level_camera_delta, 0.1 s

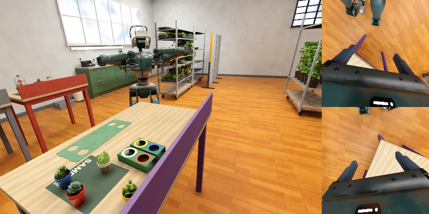R -269 257 1460, 0 100 0, 99 0 11, 110. L -50 242 1652, 0 100 0, 99 0 11, 110. Base. Camera 501, -2 36 93, 100 4 0

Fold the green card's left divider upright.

R500500500 L500500500 B497482506
